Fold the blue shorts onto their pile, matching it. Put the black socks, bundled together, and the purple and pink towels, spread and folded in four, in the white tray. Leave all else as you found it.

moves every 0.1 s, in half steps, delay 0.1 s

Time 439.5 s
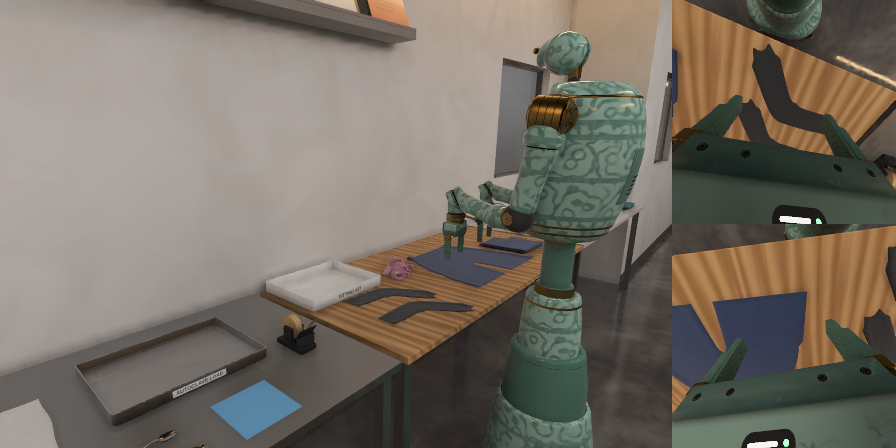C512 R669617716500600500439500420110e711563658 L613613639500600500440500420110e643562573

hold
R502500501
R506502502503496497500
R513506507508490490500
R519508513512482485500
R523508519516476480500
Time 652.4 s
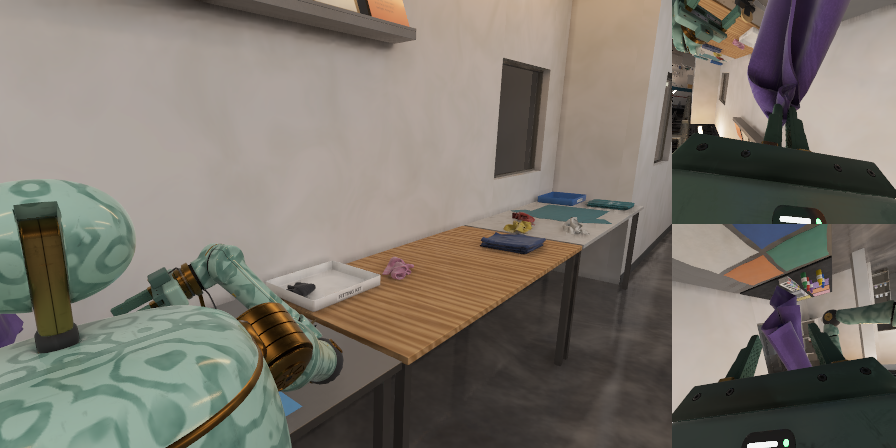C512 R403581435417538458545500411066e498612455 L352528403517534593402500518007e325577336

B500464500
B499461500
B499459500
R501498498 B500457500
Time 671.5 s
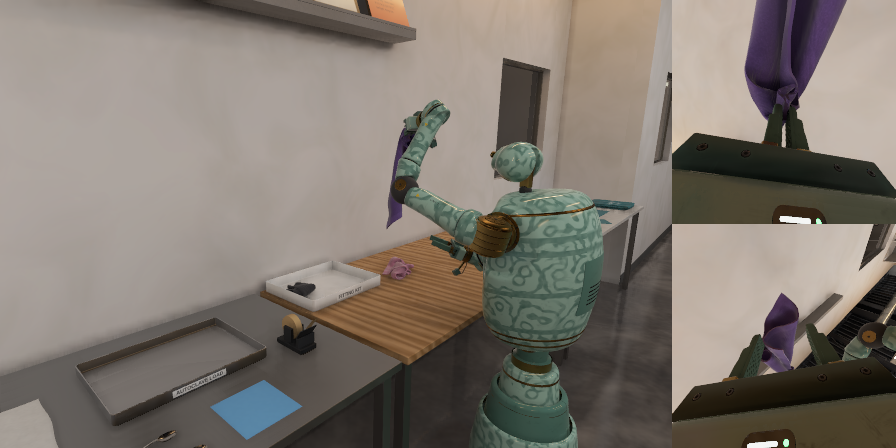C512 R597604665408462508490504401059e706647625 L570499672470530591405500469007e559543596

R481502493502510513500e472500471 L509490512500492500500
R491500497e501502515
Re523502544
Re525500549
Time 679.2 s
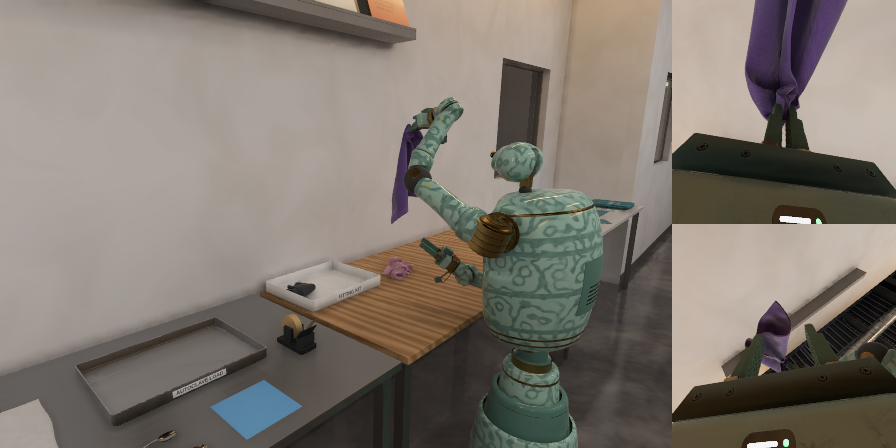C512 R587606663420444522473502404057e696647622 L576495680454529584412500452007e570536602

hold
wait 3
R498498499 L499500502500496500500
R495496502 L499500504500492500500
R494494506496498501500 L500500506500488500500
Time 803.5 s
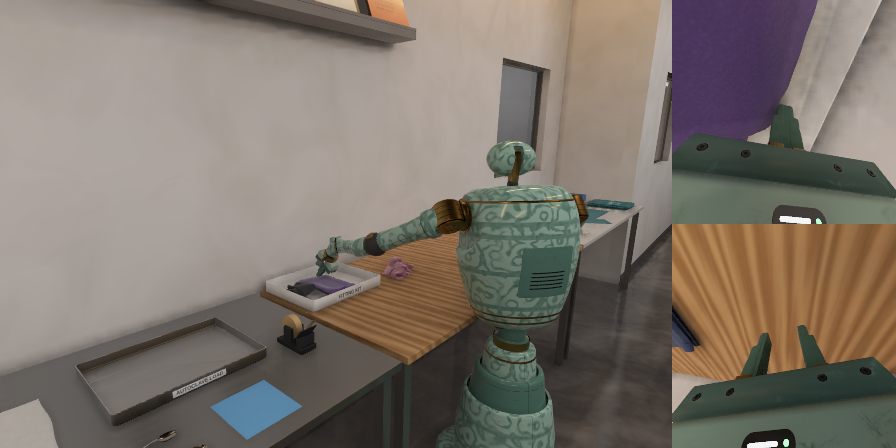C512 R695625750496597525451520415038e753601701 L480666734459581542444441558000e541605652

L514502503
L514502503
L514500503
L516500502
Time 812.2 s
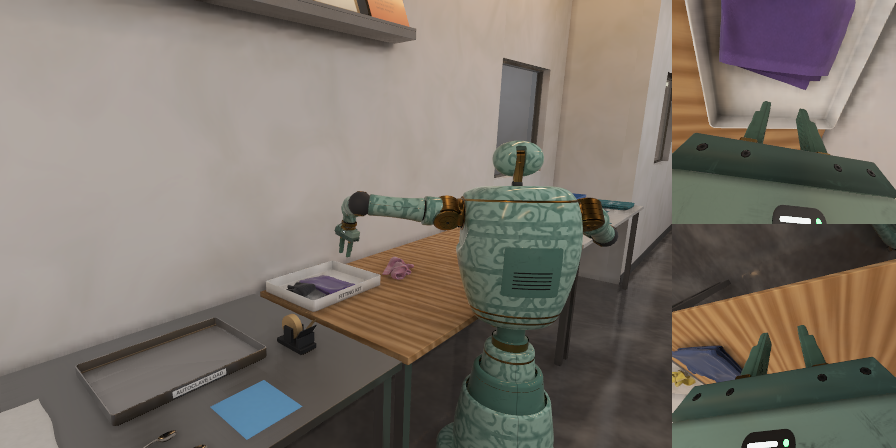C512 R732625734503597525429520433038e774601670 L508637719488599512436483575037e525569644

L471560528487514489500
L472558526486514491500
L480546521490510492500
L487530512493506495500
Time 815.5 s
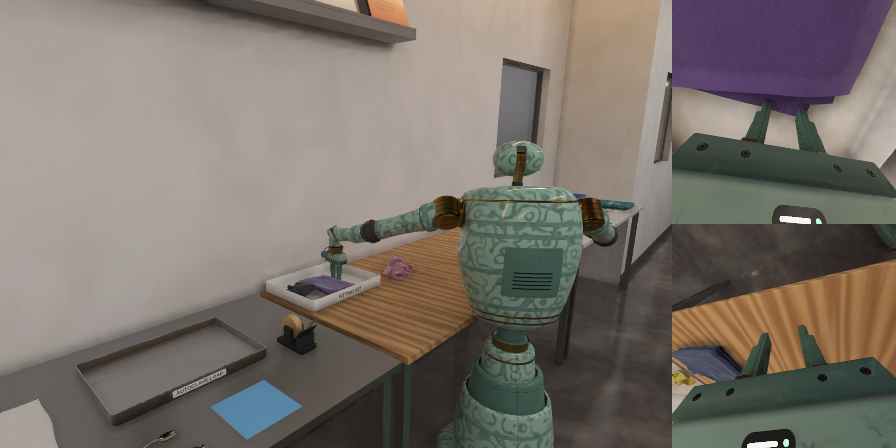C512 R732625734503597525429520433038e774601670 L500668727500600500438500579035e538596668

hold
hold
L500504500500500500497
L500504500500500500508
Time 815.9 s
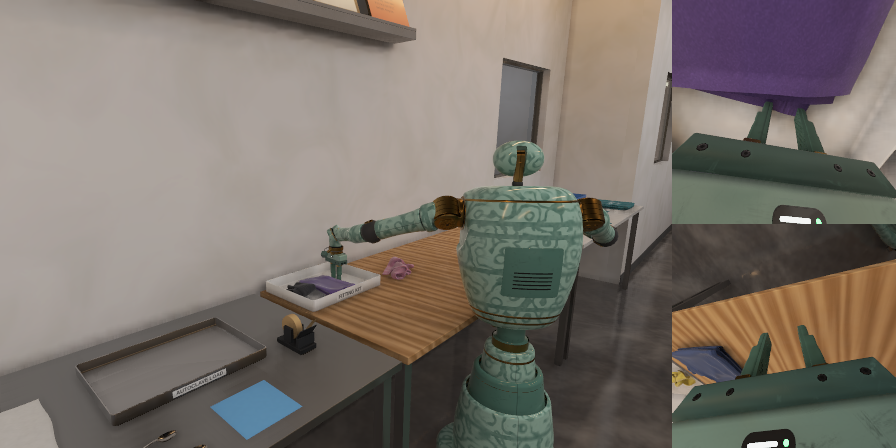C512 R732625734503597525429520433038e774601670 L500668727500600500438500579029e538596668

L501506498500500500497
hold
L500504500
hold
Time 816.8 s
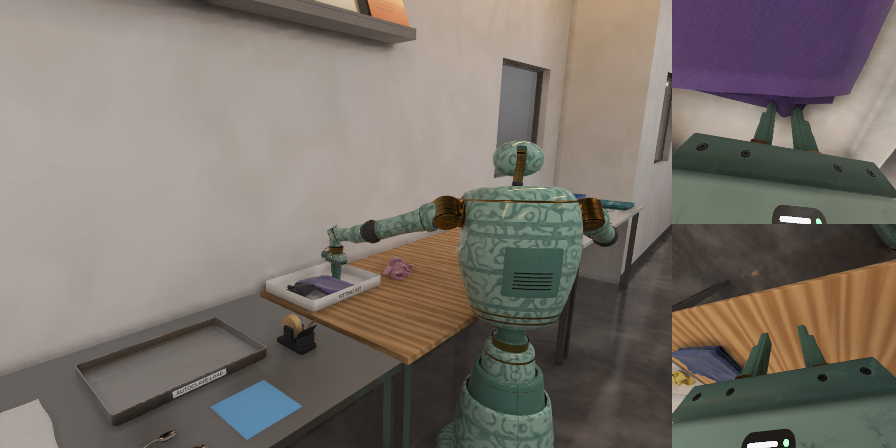C512 R732625734503597525429520433038e774601670 L500668727499600500438499579023e538596667

hold
L501506498500500500497
hold
L501506498498500499497
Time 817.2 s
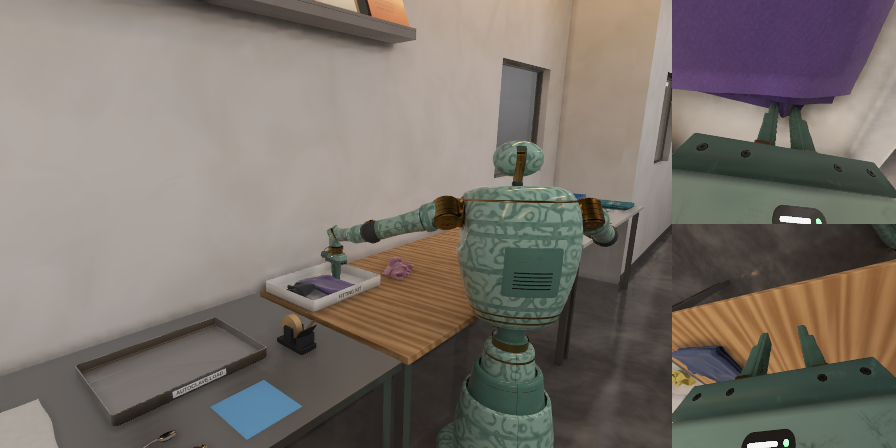C512 R732625734503597525429520433038e774601670 L500668727499600501438499579017e538596667

hold
L500504500500500500493
L500504500500500500493
L501506498
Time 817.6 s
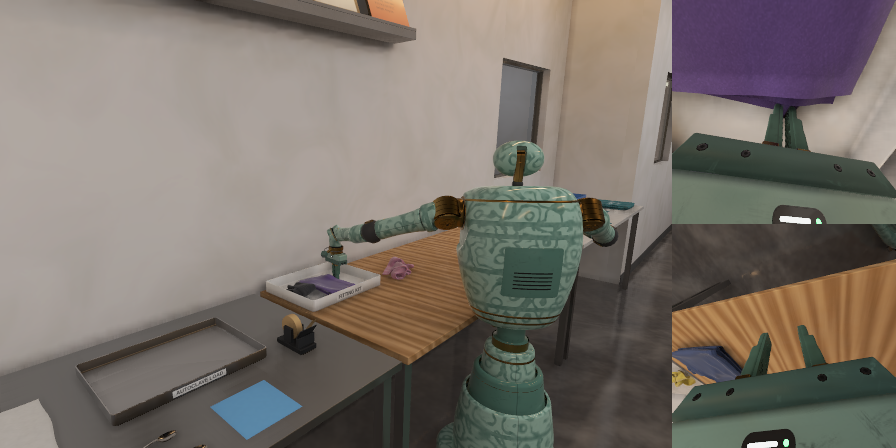C512 R732625734503597525429520433038e774601670 L500668727499600500438500579006e538596668

hold
hold
hold
L501504498
hold
hold
L501506498
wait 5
L501504498
hold
L501506498
hold
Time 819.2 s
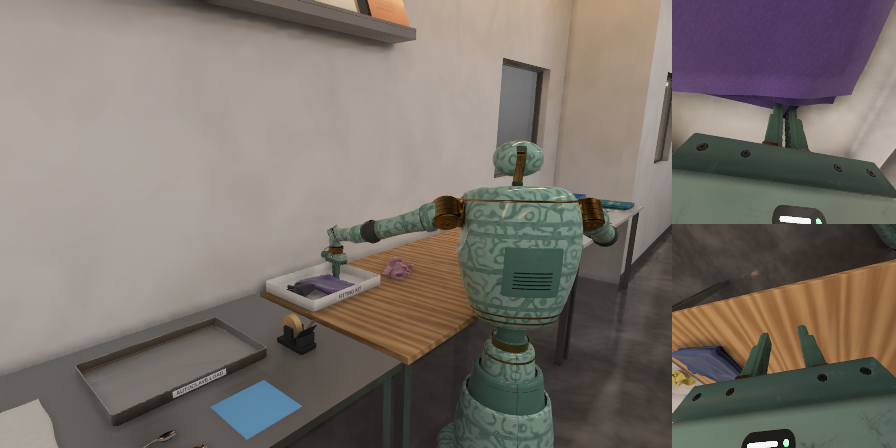C512 R732625734503597525429520433038e774601670 L500668727499600500438500579006e538596668

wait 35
L502496501
L504490501
L504482499501500498500
L506474500
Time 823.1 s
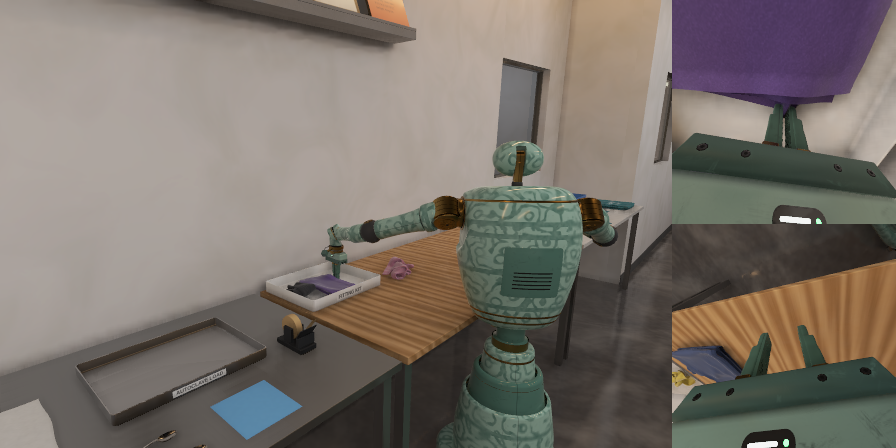C512 R732625734503597525429520433038e774601670 L501666727500600500438500579006e537595666

L504476499
L502484501
L502490501
hold
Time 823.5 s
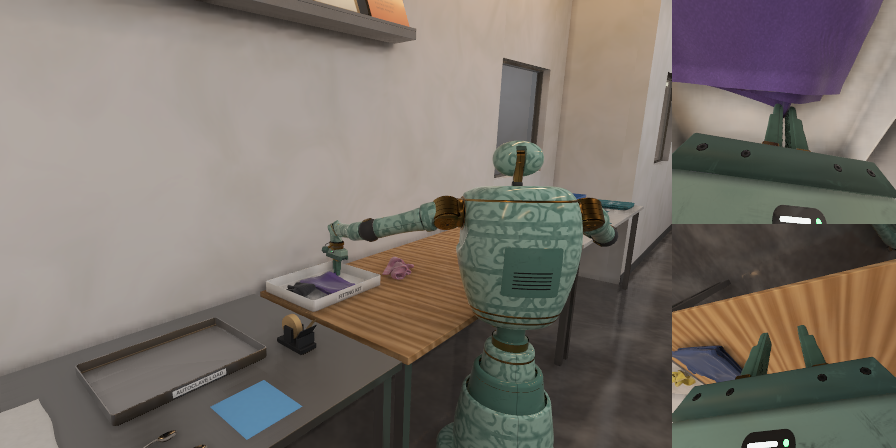C512 R732625734503597525429520433038e774601670 L501662727500600500438500579006e536593665

hold
hold
hold
L512494508501498498500
L525486519501498496500
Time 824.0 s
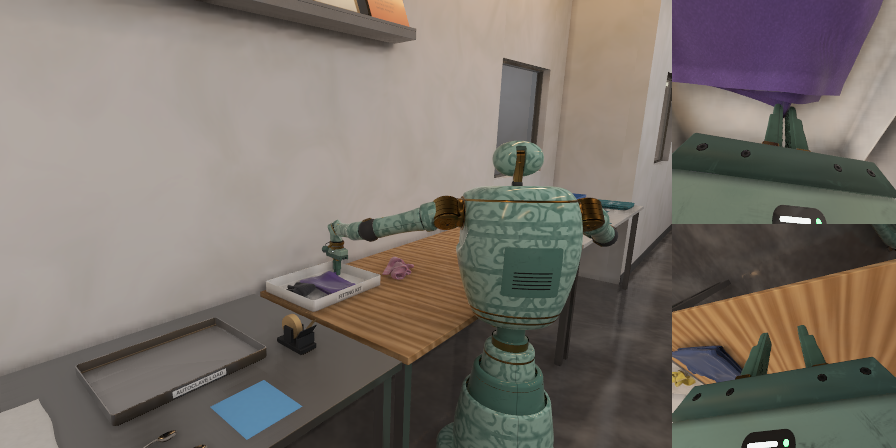C512 R732625734503597525429520433038e774601670 L502662728501600500438500578006e536593665

L537474528503498497500
L546466533504496495500
L546462531504496495500
L545458529505496493500
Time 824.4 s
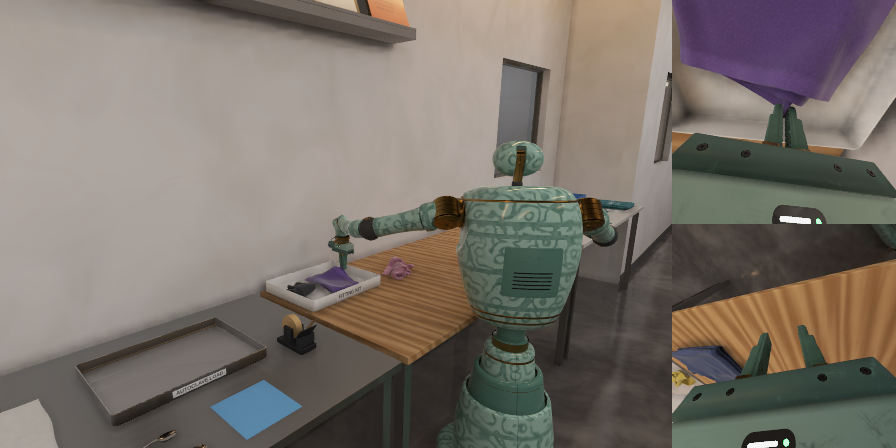C512 R732625734503597525429520433038e774601670 L511655735504600503436500577006e536592666

L542452525507496492500
L541450523510494491500
L539446520510494491500
L540440518508494488500
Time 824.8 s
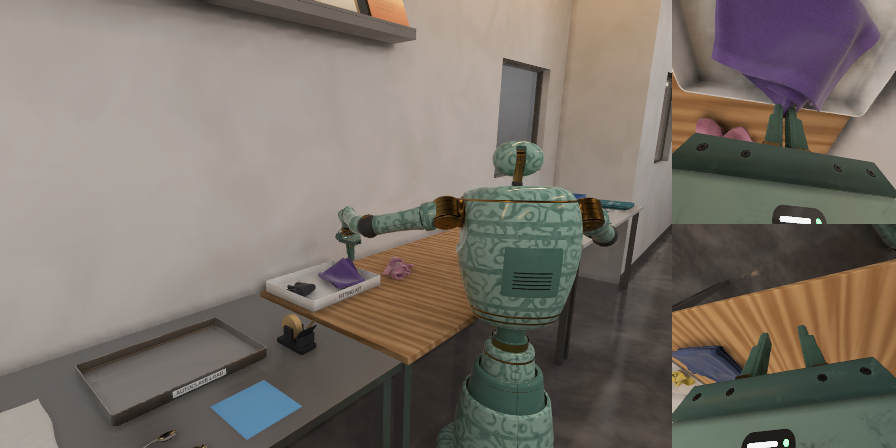C512 R732625734503597525429520433038e774601670 L521644740510599509433500574006e534589665

L536436513508492488500
L530438506510492489500
L522438497510492489500
L518436491510490489500
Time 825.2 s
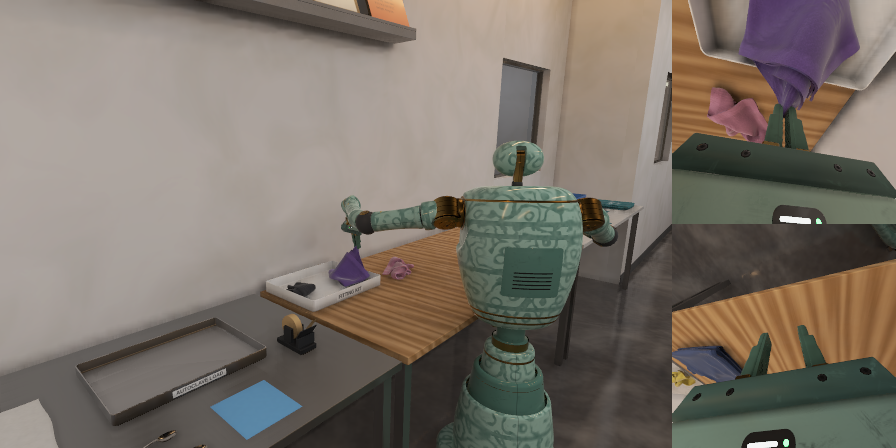C512 R732625734503597525429520433038e774601670 L527630742517597518428500570006e531584661

L516436491510488491500
L515436488510488491500
L515434488512488491500
L515434486512488491500
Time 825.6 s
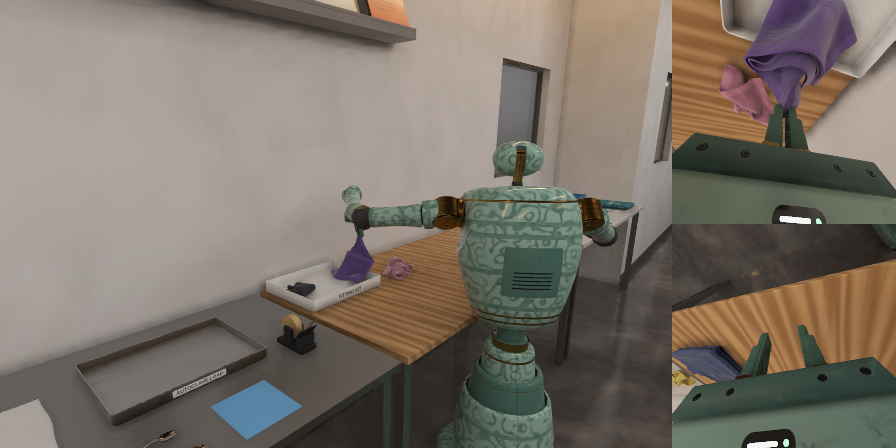C512 R732625734503597525429520433038e774601670 L531616740521594527422499563005e528577654

L516432484510488489500
L516432484510486489500
L516436484512486491500
L517438483512488491500
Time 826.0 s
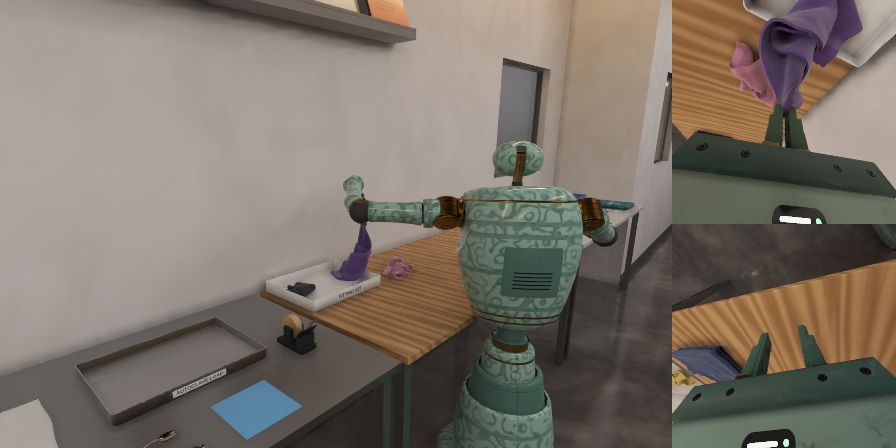C512 R732625734503597525429520433038e774601670 L534601737524589538416500554005e525568645

L516438480511488493500
L516438478511486493500
L517438476511486493500
L514440473510486495500e502468458
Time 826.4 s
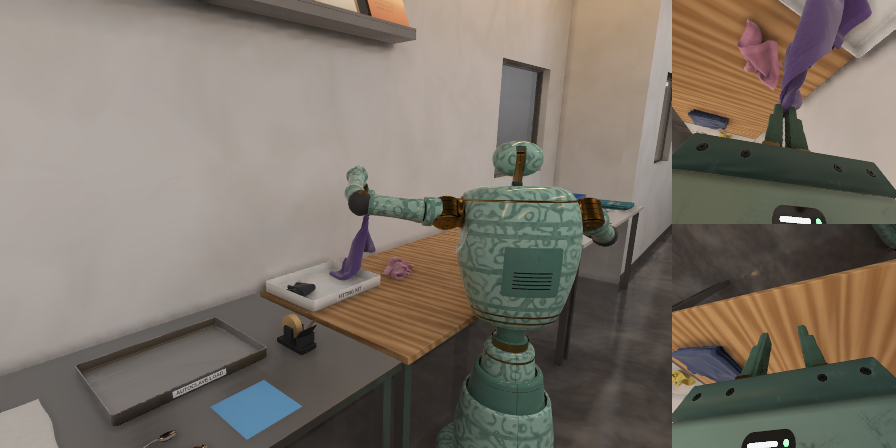C512 R732625734503597525429520433038e774601670 L538587732524585548411500545005e525559636

L514440471510486495500
L516440472510486495500
L517440470510486495500
L518440468510486495500
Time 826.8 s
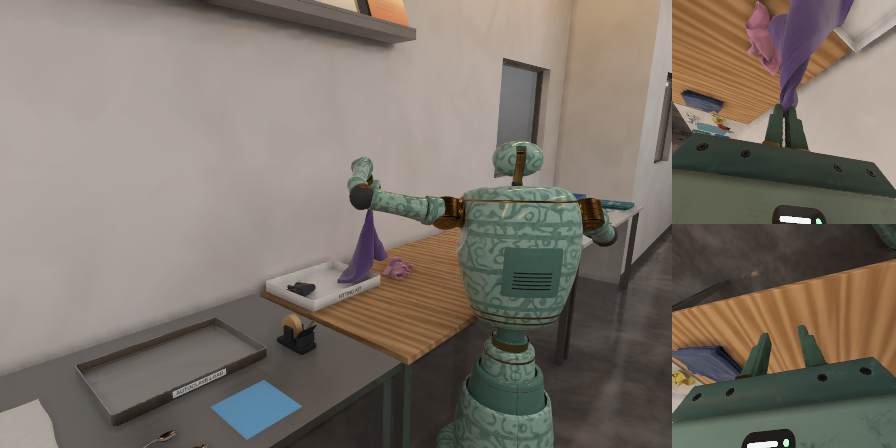C512 R732625734503597525429520433038e774601670 L542574726520580557406499535005e526552625

L518442468513486494500
L520442469513486494500
L521444469510488497500
L523444470507488498500
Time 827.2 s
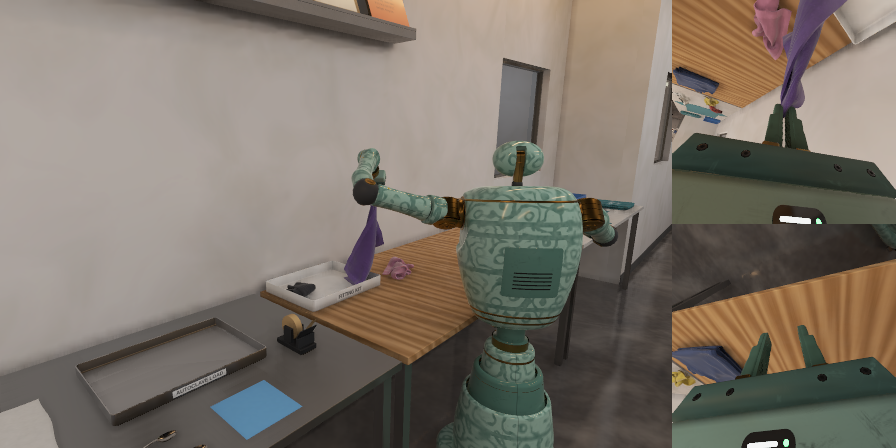C512 R732625734503597525429520433038e774601670 L546562719516574565403500524005e529546615

L525446471507486498500
L523448470509486499500
L524446468510486497500
L527446467510488497500e520480467
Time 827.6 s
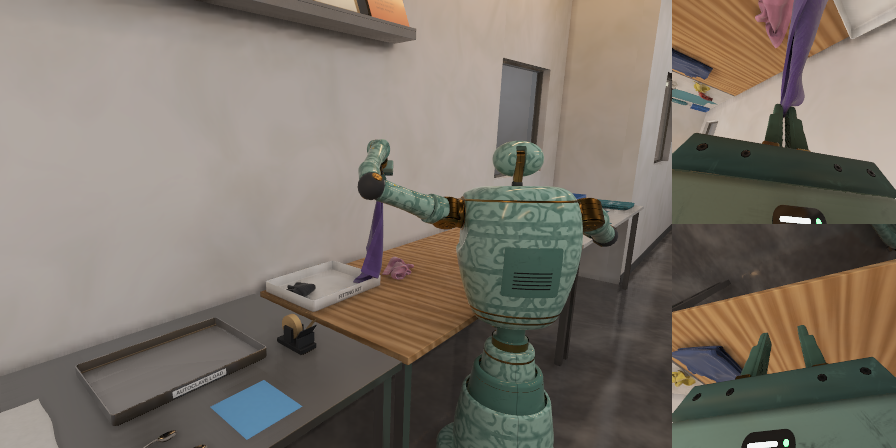C512 R732625734503597525429520433038e774601670 L551550712510569572401500513005e533540607

L529448466509488499500e521480469
L528450468507488498500
L522462474504490499500
L515474482504492499500
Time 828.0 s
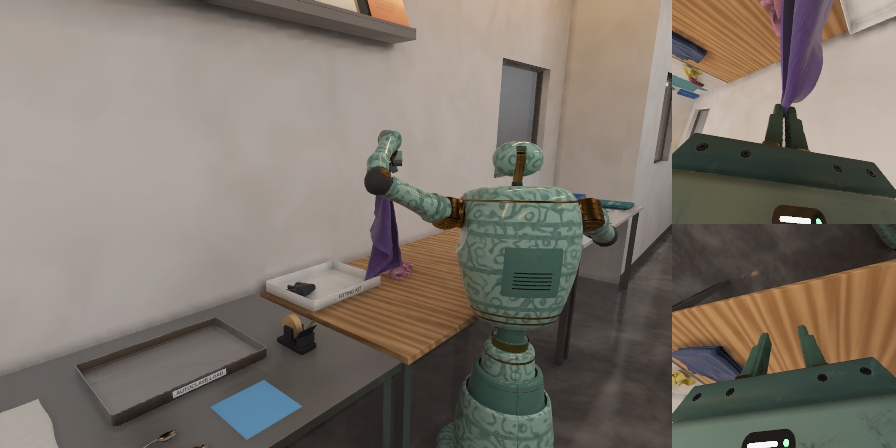C512 R732625734503597525429520433038e774601670 L557539705503565576400500504005e539535601

L507486492
hold
hold
hold
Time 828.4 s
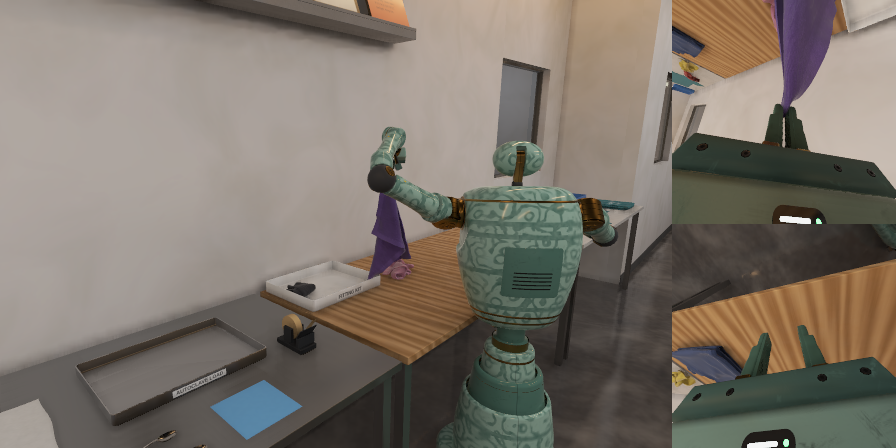C512 R732625734503597525429520433038e774601670 L558538704502564576400500503005e540534600

L501500498
hold
hold
hold
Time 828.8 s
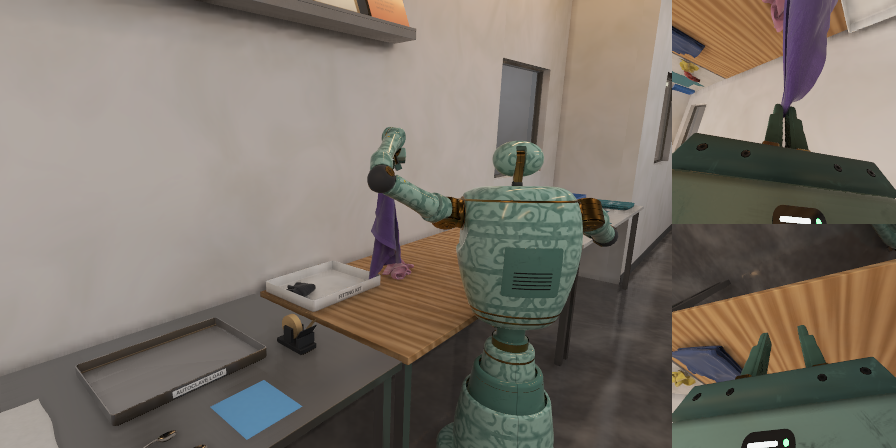C512 R732625734503597525429520433038e774601670 L558538704503564577400500503005e540535600

hold
L502498501 B500500501
L503498503 B500500502
L504498506500502500500 B499500504
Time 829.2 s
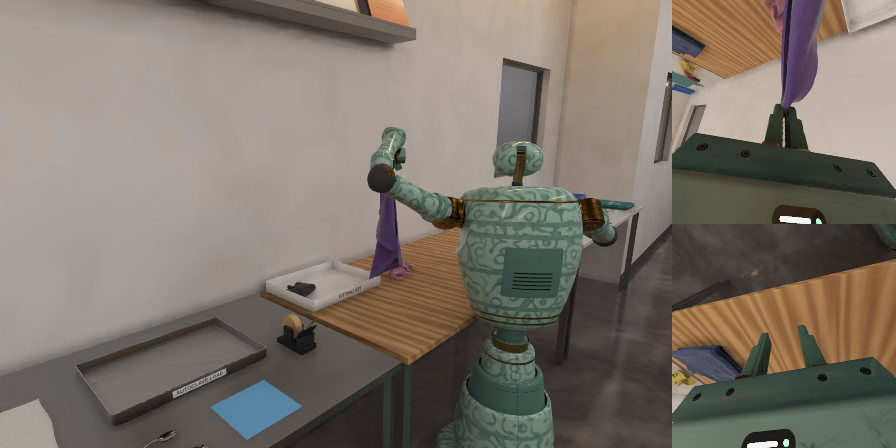C512 R732625734503597525429520433038e774601671 L558538704502564577400500503005e540534600

L505500510 B499499505
L507500511500504500500 B499499507
L512498515 B498499508
L513498517502504501500 B498499509
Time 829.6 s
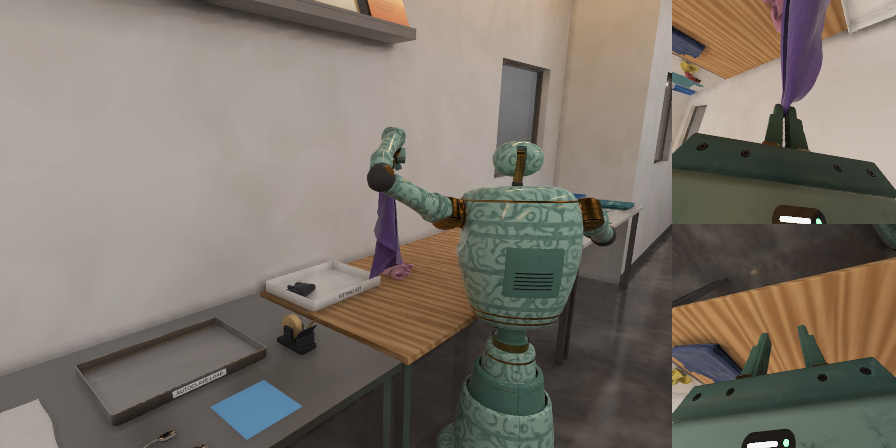C512 R729625735503597525430520431038e773601672 L558538705503565576400500503005e539533599

L513498517502504501500 B498499511
L514500522500506500500 B498499513
L517500525501506498500 B497498514
L518498528501506498500 B497498515
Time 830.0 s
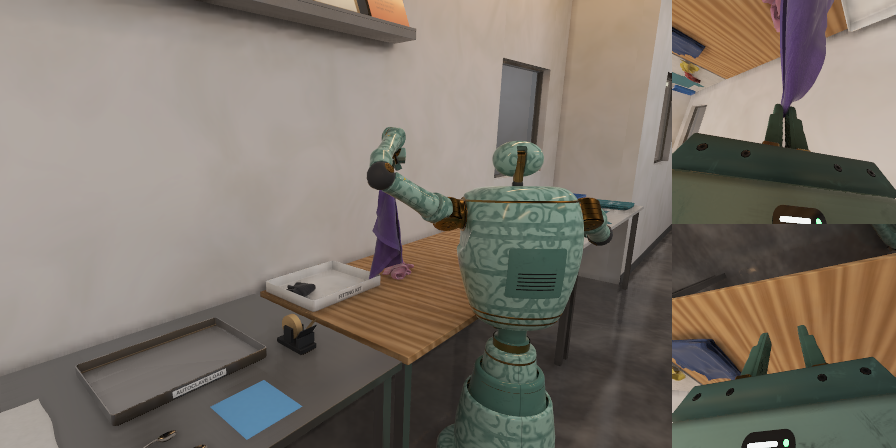C512 R725625736502597526433520429038e771601675 L558538705503564577400500503005e539531598

L520498526500506500500 B497498516
L521498531500508500500 B497498517
L522498533502508501500 B497498518
L524498534502508501500 B496498519
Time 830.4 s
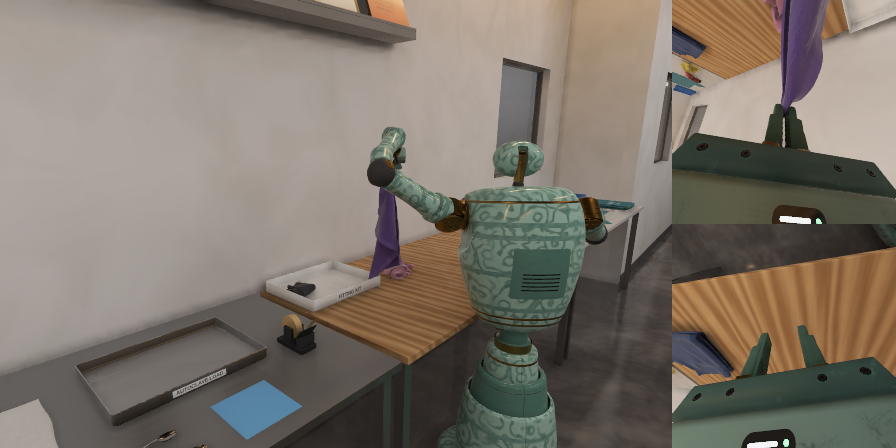C512 R719625738501597526437520425038e768601680 L559538705503564576400500504005e539528598

L526498535500508500500 B496498520
L526498535501508498500 B496498520
L527500539503508499500 B496498521
L526500541502510501500 B496497522
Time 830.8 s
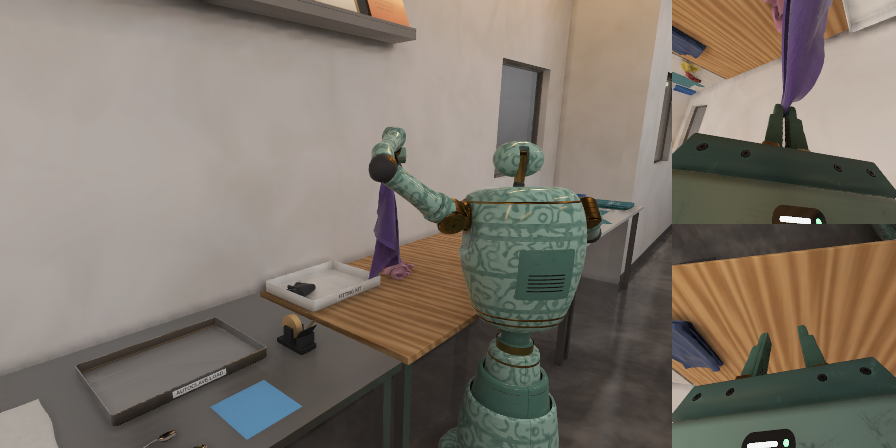C512 R712625739499597526442520421038e764601684 L559538705503564576400500504005e541525596

L527498539500510500500 B496497523
L530498540500510500500 B496497524
L530498542503510499500 B496498524
L528498542503510499500 B495498523
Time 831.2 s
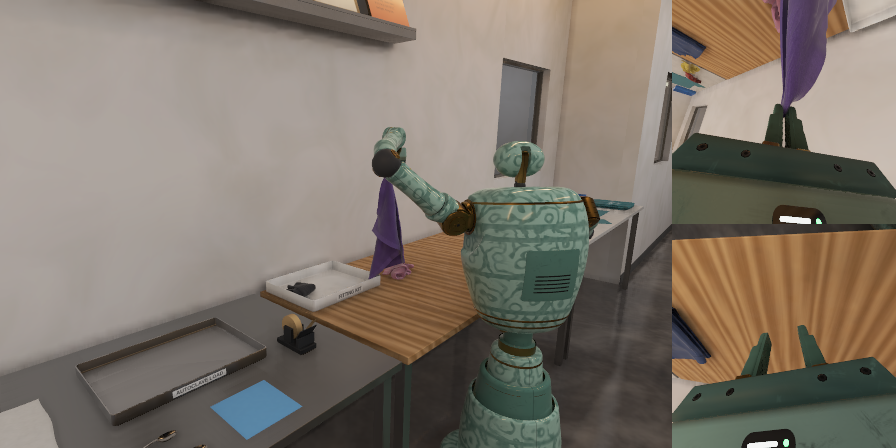C512 R703625741497597525448520417038e759601690 L559538705503564576400500504005e543521595

L528498542500510500500 B495497524
L530498540500510500500 B496497524
L532498541502510501500 B496497524
L529498544503510499500 B495497524
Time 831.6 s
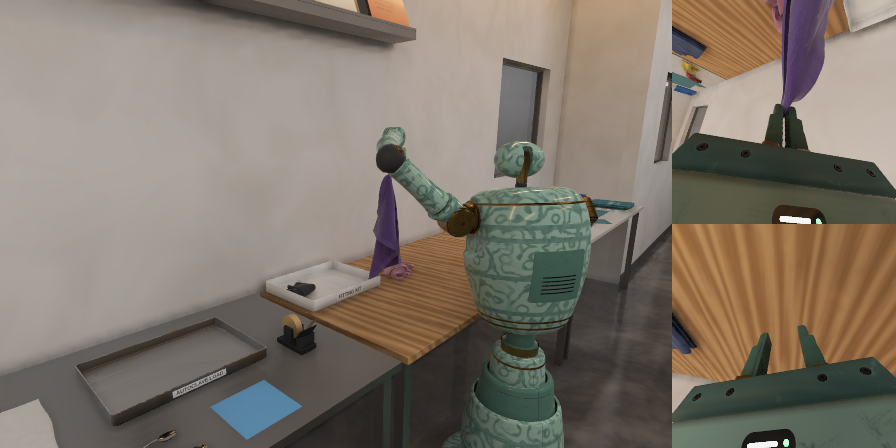C512 R694625742495597525454520414038e754601695 L559538706503565576400500504005e547517593

L528498542501510498500 B495497524
L529498538502508501500 B496498523
L528498540502508501500 B496498523
L527498539500510500500 B496498522
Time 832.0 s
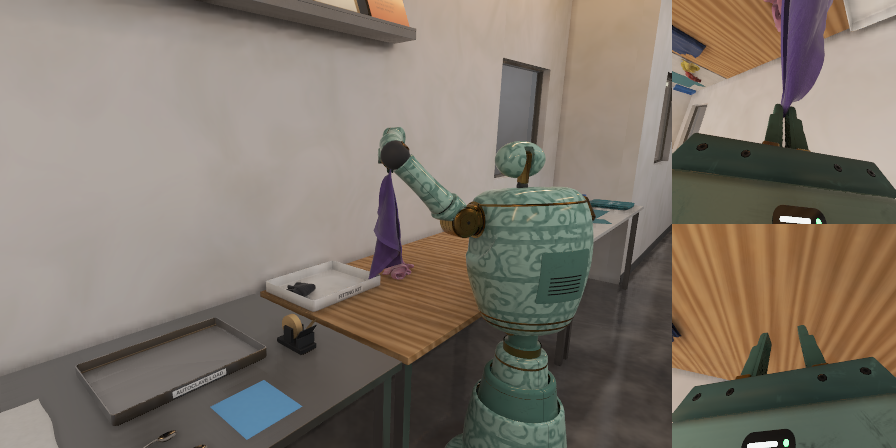C512 R685625741493597525460520410038e748601699 L559538706503564577400500504005e550514592

L527498539500510500500 B496497522
L525498536502508501500 B496497521
L526498535503508499500 B496498520
L525498532501508498500 B496498519
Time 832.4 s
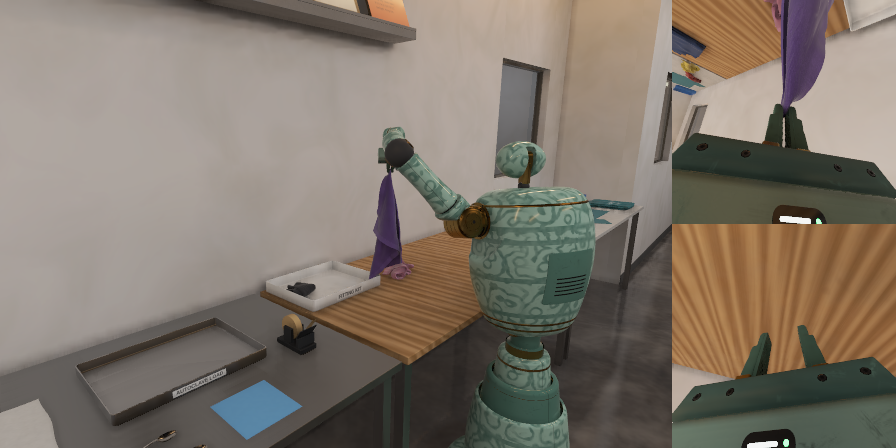C512 R677625741492597524466520408038e743601703 L560538706504564577400500504005e553513592

L520500533500508500500 B497498518
L523498531500508500500 B497498517
L522498529502506501500 B497498516
L519498526502506501500 B497498515
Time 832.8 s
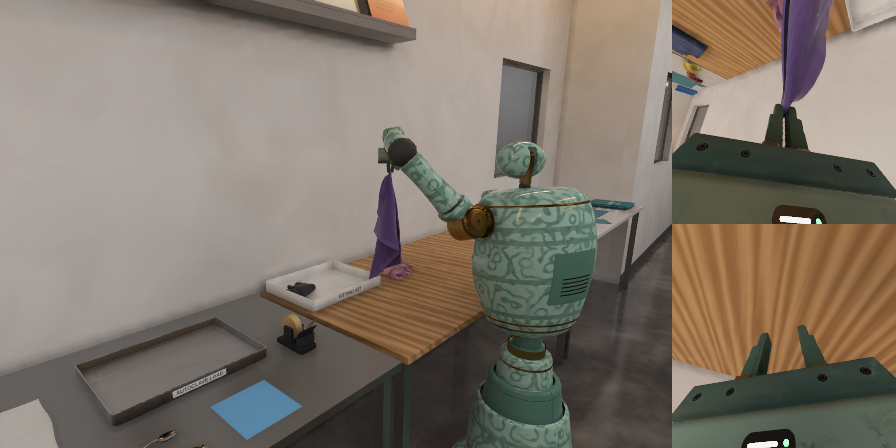C512 R671625740490597524471520406038e739601706 L560538706504564576400500505005e556513592

L517498523500506500500 B497499514
L516498521500504500500 B498499513
L514500520500504500500 B498499512
L513498517502504501500 B498499510
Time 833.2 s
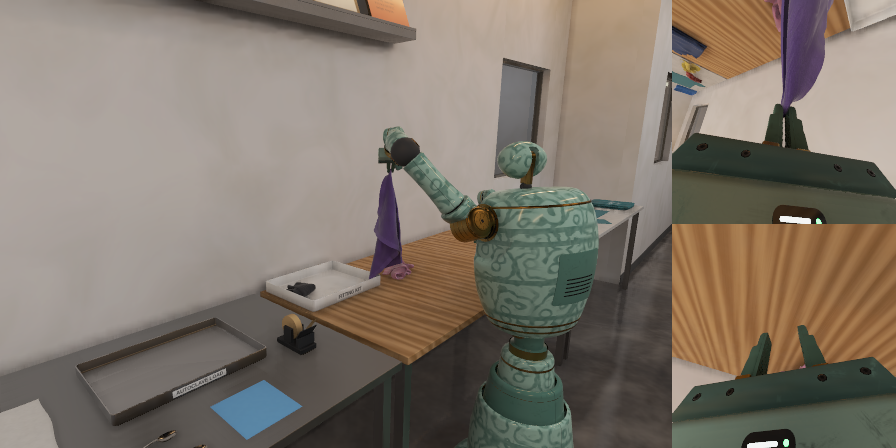C512 R666625739489597523475520405038e735601708 L560538706504565576400500504005e558512592

L511498512502504501500 B498499508
L509498510 B499499507
L507498509500502500500 B499499506
L504498508 B499499504
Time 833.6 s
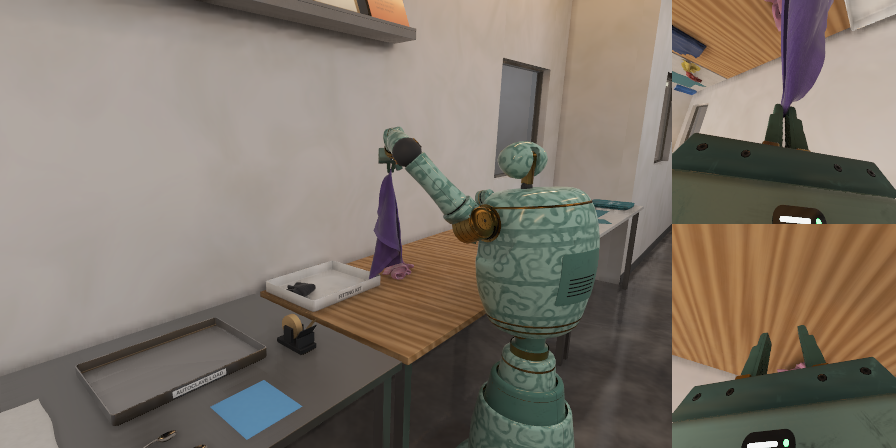C512 R663625739489597523477520405038e733601709 L560538706503564577400500504005e559513592

L503498503 B499500502
hold
hold
hold
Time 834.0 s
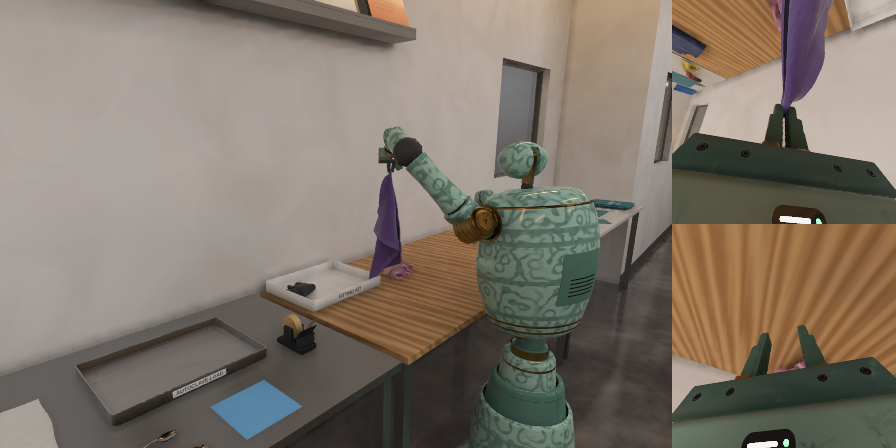C512 R663625738489597523478520405038e733601709 L560538706503564577400500504005e559512592

hold
hold
hold
hold
R489498494501496504500 L499494496
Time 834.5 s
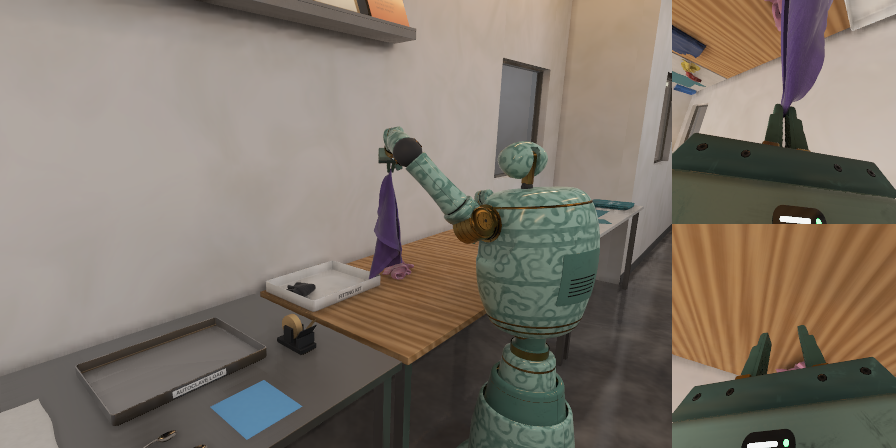C512 R663625738489597523478520405038e733601709 L560538706503564577400500504005e559512592

R478496490499492508503 L500490489e494504492
R467496484497490514500 L498486482500498500500e492506487
R459496479498486518500 L497484480e493504485
R457494478499484521500 L499482478500498500500e493504483
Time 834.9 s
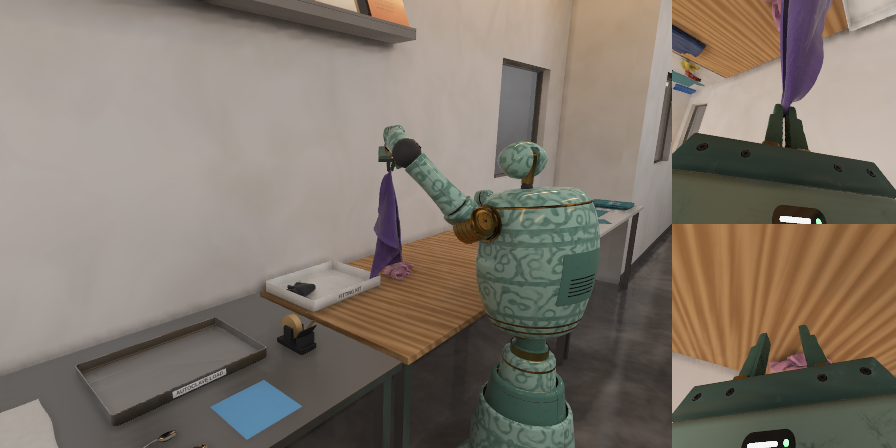C512 R656625735478595520484517403041e730605707 L559535703503564577400500503005e558513589

R457494478497484520500 L500484477500496500500e494504481
R459496477498486518500 L499486474e494504481
R462496476498486518503 L500488475500498500500e494504481
R466496477497484520500 L500490475500498500500e492506480
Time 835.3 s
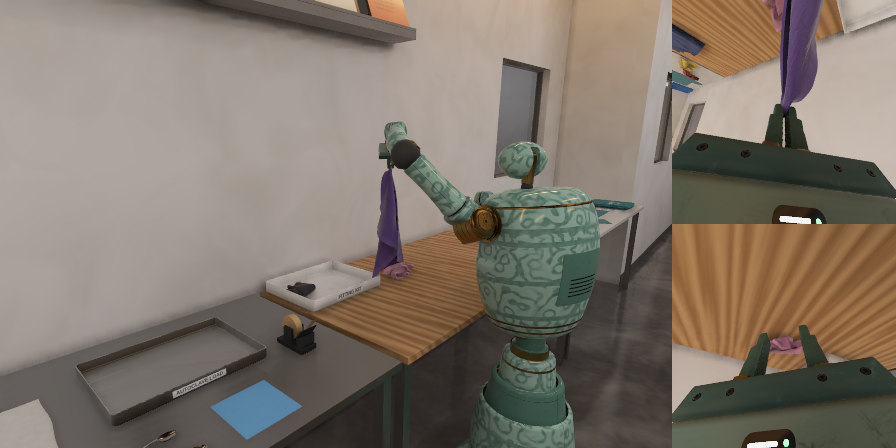C512 R647624730462591515493513401045e727611704 L559532698501564577400500501005e556514585

R469496479499484521500 L500490475500498500500e492506480
R469496479499484521500 L502492475500498500500e492508480
R472496477498486518500 L503494473500498500500e494508481
R472496477498486518500 L501494473500498500500e495506477
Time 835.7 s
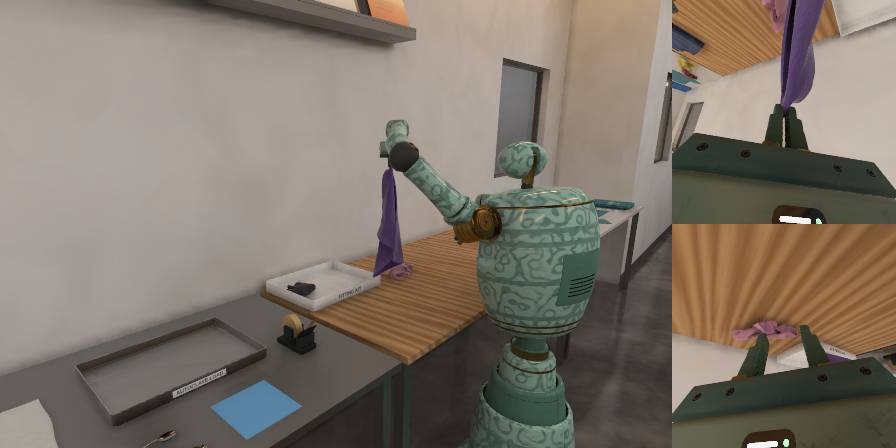C512 R640623726447584508503512401044e725618700 L559531692500564577400500500005e555516580

R476496479497484520503 L501494473500498500500
R479496480497486520500 L504496472500498500500
R481496481496488518500 L504498472498496499500
R482496479494492517500 L504500470
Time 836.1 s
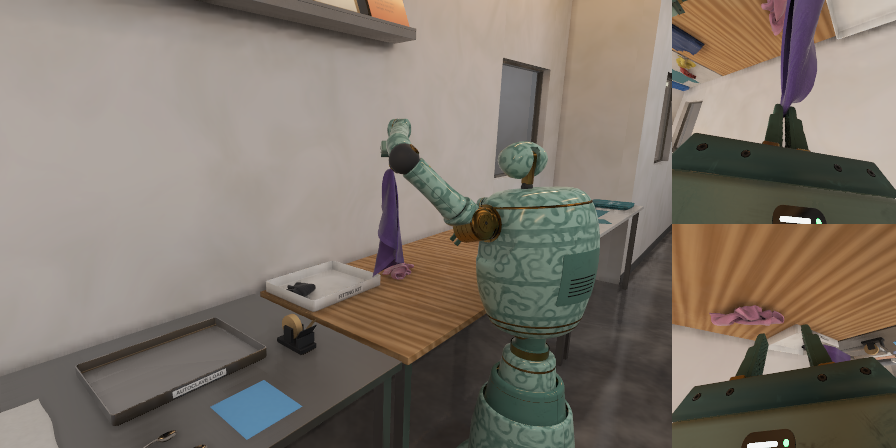C512 R635622721435576500512510401047e723623696 L560530686498564577400500498005e555517575

R484498479494494517500 L504502470500498500500
R487498476495494515500 L507504468500496500500
R489498477493494514500e494524475 L507504468500496500500
R491498478492494516500 L507504468
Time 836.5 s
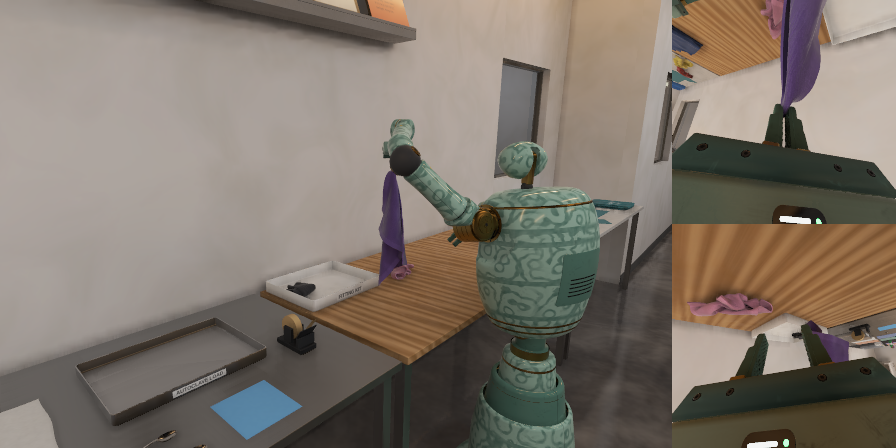C512 R631622717426567493516507401047e722628691 L561531679496564577400500495005e554518568

R493500476492494516500 L508508467500496500500
R496500475492494516500 L508510465
R499500474493494514500 L510508465500496500500
R499500474493494514500 L510510465
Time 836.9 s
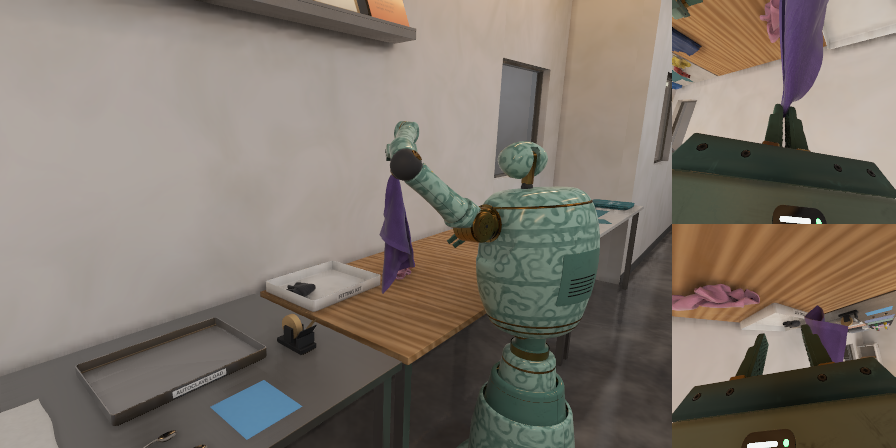C512 R630622711419557486520503402047e723633685 L562533672494564577400500492005e554521562

R500500475492494516500 L511512463498498499500
R504500476494496517500 L511514463497496501500
R507500475495496515503 L511516463
R505500480494496511500 L510512472500498500500
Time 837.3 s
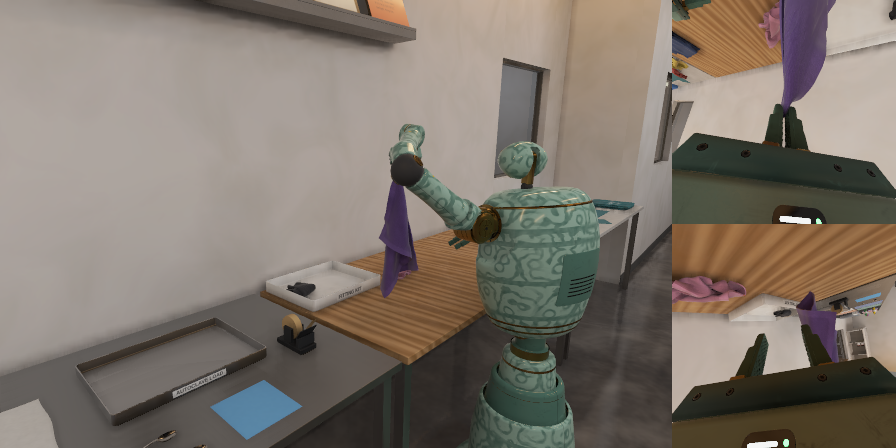C512 R631622706413546480523501403047e725637678 L565536664492564576400500490005e553524555

R502500488495496507500 L505508480
R502500494498498506500 L501504490
R503500499499500502500
hold
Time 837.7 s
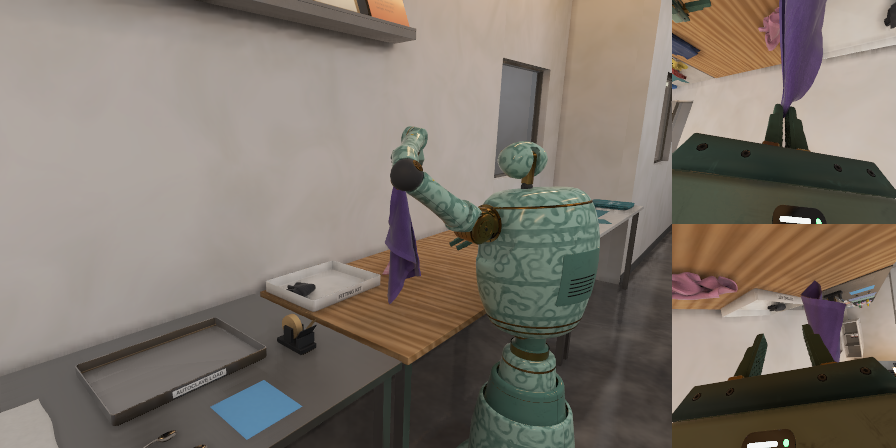C512 R631623704412542478524500403050e725638676 L565538661492564576401500490005e553526553

hold
hold
hold
hold
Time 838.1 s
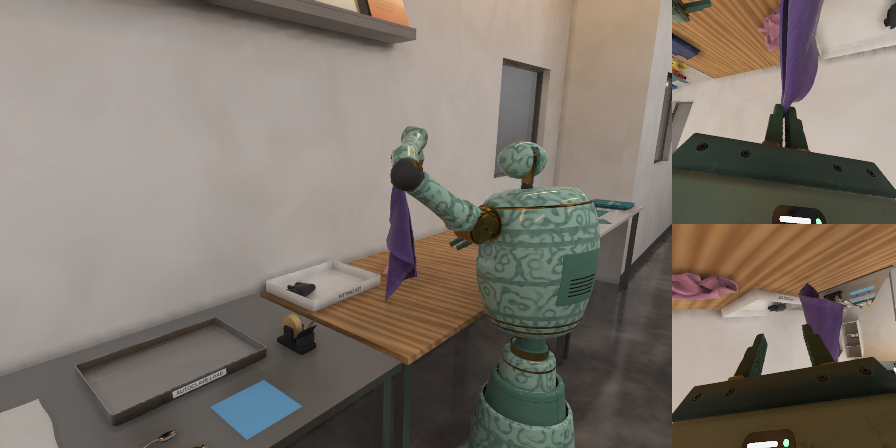C512 R631623704412542478524500403050e725638676 L565538661492564576401500490005e553526553

hold
hold
hold
hold
